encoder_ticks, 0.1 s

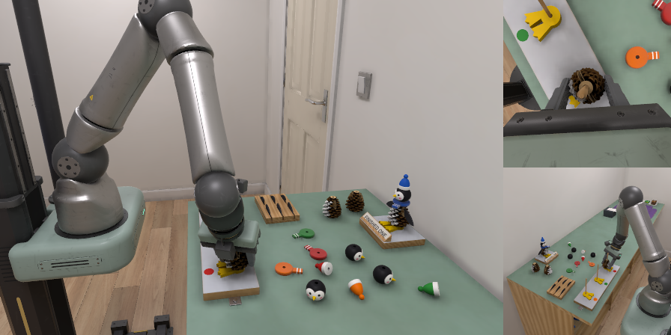R joints 11 32 -37 127 57 56 22, 375 -177 48, 19 42 -89, 92 -40 1, 54. Torso joints 481. Base. Camera 303 -783 485, 16 92 -35, 99 -17 0
2177,2415,1631,3492,2701,2682,2298,54,481,0,0,2048

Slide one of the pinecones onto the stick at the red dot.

2178,2416,1632,3492,2702,2681,2297,73,481,0,0,2048
